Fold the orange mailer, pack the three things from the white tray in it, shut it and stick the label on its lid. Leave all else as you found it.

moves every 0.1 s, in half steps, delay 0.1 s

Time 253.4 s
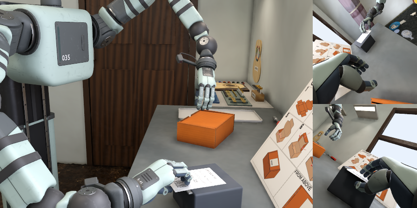C514 R507579393555558560562423518023t513522604i518558605m503558605r489559602e418530376 L533556478486599500494499600035t513484604i517437605m504436605r489436602e504458534

Rt500502500i500497500m500497500r500497500
Rt500504500i500495500m500495500r500495500
Rt500504500m500495500r500495500
Rt500503500i500495500m500495500r500495500
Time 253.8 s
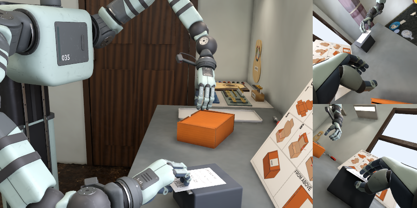C514 R507579393555558560562424518018t513524604i518554605m503555605r489555602e418530376 L533556478486599500494499600035t513484604i517437605m504436605r489436602e504459534

Rt500503500i500495500m500495500r500500499
Rt500503500i500495500m500495500r500500499
Rt500503501i500494500m500500499r500501500
Rt500503500i500494500m500500499
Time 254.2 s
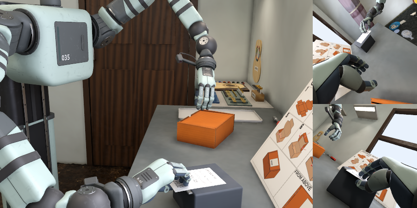C514 R507578393555558560562423518010t513528604i518549605m503552606r489554602e418530376 L533556478486599500494499600035t513484604i517437605m504436605r489436602e504459534

Rt500504500i500494500
Rt500505500i500499500
Ri500499499
Rt500502500i500497499r500499500
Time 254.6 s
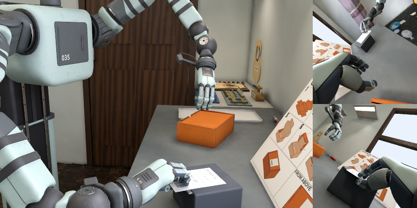C514 R507579393555558560562423518007t513530605i518546606m503553605r489555602e418530376 L533556478486599500494499600035t513484604i517437605m504436605r489436602e504459534

Rt500508497i499492497m500497499r500498499
hold
Rt501509497
Ri500495498
Rt501510497i500495498
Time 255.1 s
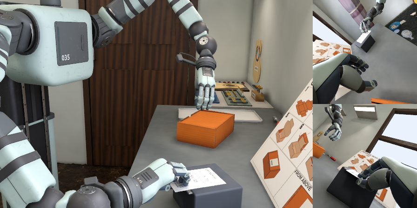C514 R507578393555558560562423518004t512530605i517543606m503551605r489553601e418530376 L533556478486599500494499600035t513484604i517437605m504436605r489436602e504459534

Rt501511496i500494498
Ri499493498
R497498503t501512496i499492497m500498499
R494494503
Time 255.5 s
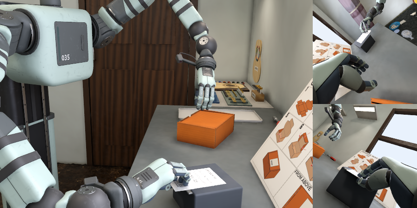C514 R507578393555558560562423517002t513533604i518544606m503551605r489553601e418530376 L533556478486599500494499600035t513484604i517437605m504436605r489436602e504459534

R492488500t501511496i498489496m500497499
R489484500i498487495
R487476498t502510496i498485494m500498499r500499500
R483466497t503512495m500497499
